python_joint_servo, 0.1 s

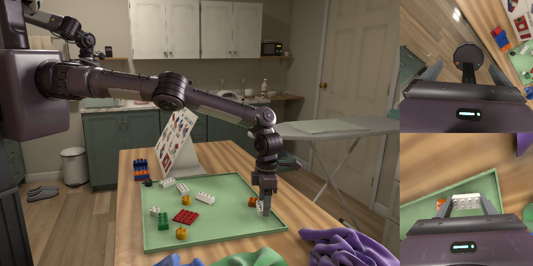R joints 80 72 -121 30 -64 32 -60, 327 -752 42, 0 0 -100, -90 -44 0, 62. L joints 163 19 -128 119 -48 56 -173, 370 65 369, 0 0 -100, 0 -100 0, 110. Torso joints 739. Base. Camera -440 -956 497, 84 48 -27, 49 -87 -1
right.servo_j([1.402, 1.251, -2.111, 0.518, -1.120, 0.562, -1.045])
right.gripper.move(0.062)
left.servo_j([2.853, 0.333, -2.239, 2.075, -0.835, 0.972, -3.012])
left.gripper.move(0.110)
torso.move(0.739)
base.move(0.000, 0.000, 0.000)

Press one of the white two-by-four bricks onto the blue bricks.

right.servo_j([1.561, 1.415, -2.018, 0.787, -1.231, 0.316, -0.977])
right.gripper.move(0.053)
left.servo_j([2.854, 0.335, -2.239, 2.078, -0.836, 0.972, -3.011])
base.move(0.000, 0.000, 0.001)
